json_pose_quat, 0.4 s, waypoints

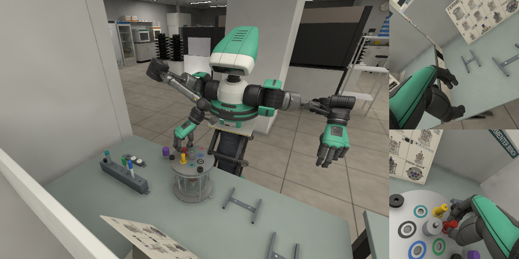R 470 -86 218, 1 -3 -100, 82 -57 2, 10, tips 15 33 124, 24 57 125, 6 59 125, -11 43 56, -22 42 51. L 340 441 263, 0 -1 -100, -100 -1 0, 46, tips 15 -16 124, 24 -77 125, 6 -77 125, -10 -40 66, -22 -39 60. Base. Camera 1019 253 703, -76 -40 -51, -46 89 -1
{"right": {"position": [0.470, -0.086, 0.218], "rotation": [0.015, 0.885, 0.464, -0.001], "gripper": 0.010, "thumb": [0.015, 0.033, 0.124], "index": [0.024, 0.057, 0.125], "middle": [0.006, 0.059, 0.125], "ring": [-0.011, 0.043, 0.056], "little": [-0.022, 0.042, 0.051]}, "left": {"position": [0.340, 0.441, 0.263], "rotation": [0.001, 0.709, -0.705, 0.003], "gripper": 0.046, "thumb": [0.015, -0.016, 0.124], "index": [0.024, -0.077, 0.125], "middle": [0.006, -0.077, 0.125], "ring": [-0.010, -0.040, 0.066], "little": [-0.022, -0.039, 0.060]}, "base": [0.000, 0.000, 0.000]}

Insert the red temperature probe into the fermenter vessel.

{"right": {"position": [0.470, -0.086, 0.217], "gripper": 0.015, "thumb": [0.014, 0.030, 0.124], "index": [0.024, 0.061, 0.125], "middle": [0.006, 0.062, 0.126], "ring": [-0.010, 0.043, 0.056], "little": [-0.021, 0.041, 0.051]}, "left": {"thumb": [0.015, -0.017, 0.124], "ring": [-0.010, -0.041, 0.066], "little": [-0.021, -0.039, 0.060]}}
